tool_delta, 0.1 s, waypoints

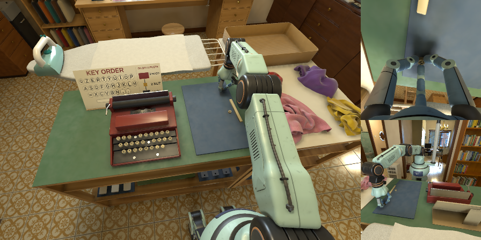R 243 670 673, 0 100 -1, -99 0 12, 13, tips 0 -14 147, 13 8 147, -13 8 147. Base. Head -8 56. Camera 1515, 0 83 56, 100 0 0

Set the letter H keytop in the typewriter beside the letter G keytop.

R500500499500500500487t500502499i497498499m503498499 B499500500 E500499
